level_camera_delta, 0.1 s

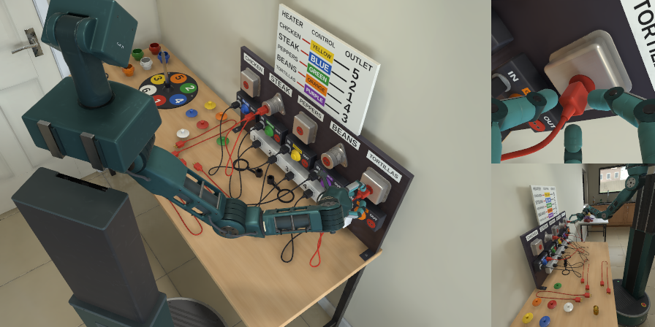R 357 996 791, 75 38 54, 66 -47 -59, 35, tips 0 -26 152, 21 12 152, -23 13 152. Base. Camera 1308, 1 73 68, 100 -1 0

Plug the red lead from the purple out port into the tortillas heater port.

R495502496500501501495t500502500i496498499m503498499
